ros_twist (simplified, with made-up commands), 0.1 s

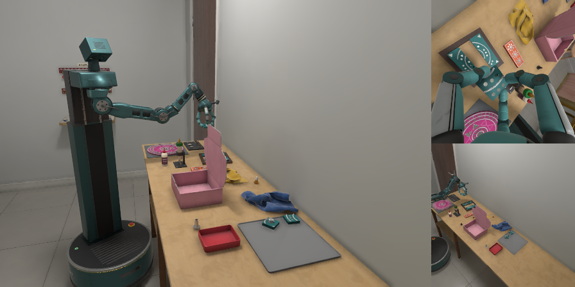R 368 528 1039, 45 -24 -86, -16 -97 19, 38, tips 0 -36 152, 11 6 145, -29 17 152. Base. Camera 1586 -625 1420, -67 68 -29, 71 71 2

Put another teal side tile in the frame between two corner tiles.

twist: {linear: {x: 0.037, y: -0.007, z: -0.262}, angular: {x: -0.21, y: 0.03, z: -0.01}}
gripper: {position: 0.023}
thumb: {thumb_x: 0.000, thumb_y: 0.000, thumb_z: 0.000}
index: {index_x: 0.000, index_y: 0.000, index_z: 0.000}
middle: {middle_x: 0.000, middle_y: 0.000, middle_z: 0.000}
cmd_vel: {linear: {x: 0.000, y: 0.000}, angular: {z: 0.00}}
